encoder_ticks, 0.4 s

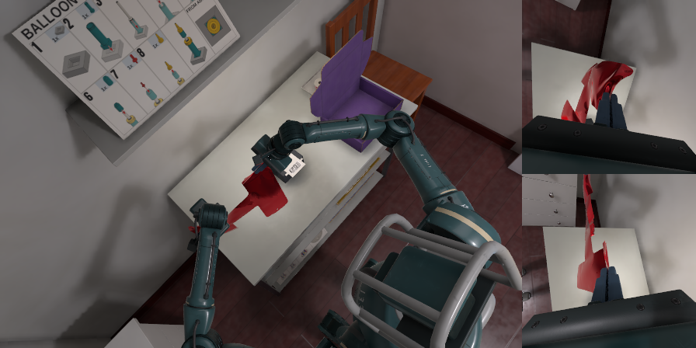R joints 93 30 -73 86 85 -71 -40, 586 -43 349, 42 46 -78, 88 0 48, 2. L joints 104 34 -86 88 76 -90 -37, 589 175 344, 47 8 -88, 88 -1 47, 2. Torso joints 377. Base. Camera 128 152 1247, 43 -19 -88, -70 -68 -20
3107,2385,1222,3030,3014,1239,1595,2,3231,2438,1074,3049,2908,1027,1628,2,377,0,0,2048

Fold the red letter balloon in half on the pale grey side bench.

3104,2308,1215,2886,2992,1280,1517,0,3209,2408,1070,2933,2866,1091,1554,0,382,0,0,2048
